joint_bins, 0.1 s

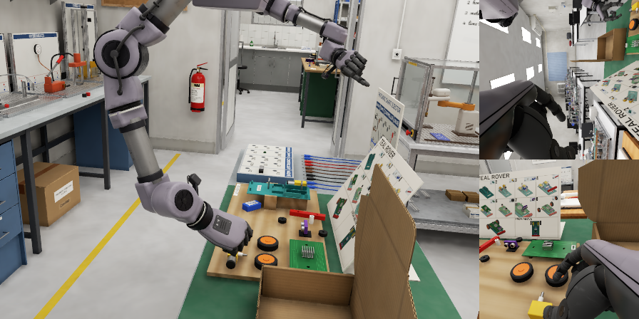R joints -47 9 68 -45 37 79, 52 -214 93, 5 63 -78, 99 -11 -3, 22, tips 15 21 124, 23 72 125, 5 43 75, -11 40 66, -27 38 60. L joints -24 75 109 158 -45 -159, 397 311 430, 75 -44 -50, 33 90 -30, 23, tips 15 -20 124, 23 -73 126, 5 -43 74, -11 -40 66, -27 -37 59. Torso joints 789. Base. Camera 144 -1116 597, -9 95 -31, 99 12 6

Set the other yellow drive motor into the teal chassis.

132 128 121 129 130 129 59 128 128 128 128 128 128 128 128 128 128 128 128 128 128 128 128 128 128 128 128 128 59 128 128 128 128 128 128 128 128 128 128 128 128 128 128 128 128 128 128 128
